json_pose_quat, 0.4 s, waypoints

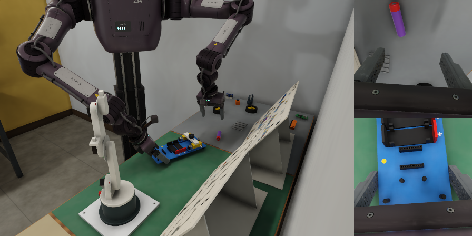R 432 19 22, -9 61 -79, 99 15 0, 99. L 351 301 107, -16 28 -95, -77 -64 -6, 80. Base. Camera 1122 -178 546, -83 32 -45, 36 93 0
{"right": {"position": [0.432, 0.019, 0.022], "rotation": [0.248, -0.617, -0.716, -0.211], "gripper": 0.099}, "left": {"position": [0.351, 0.301, 0.107], "rotation": [0.097, -0.895, 0.416, 0.132], "gripper": 0.080}, "base": [0.000, 0.000, 0.000]}

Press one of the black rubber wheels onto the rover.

{"right": {"position": [0.432, 0.019, 0.023], "rotation": [0.248, -0.618, -0.716, -0.211], "gripper": 0.085}, "left": {"position": [0.321, 0.372, 0.102], "rotation": [0.185, -0.962, 0.144, 0.140]}}
